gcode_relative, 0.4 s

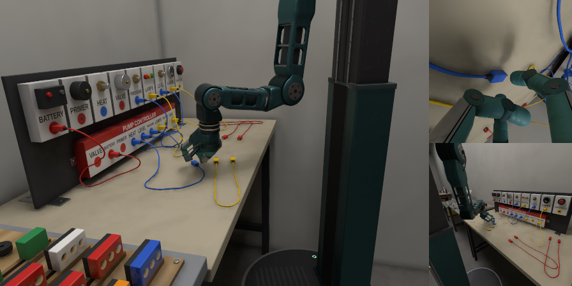R 399 37 32, 35 -61 -71, 36 -61 71, 33, tips 0 27 114, 20 12 153, -20 12 153. Base. Camera 312 963 372, 3 -95 -30, -100 -1 -5

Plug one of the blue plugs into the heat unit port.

G91 G1 X0.3 Y-0.2 Z-19.7 A0.2 B-0.3 C-0.4 S32.8
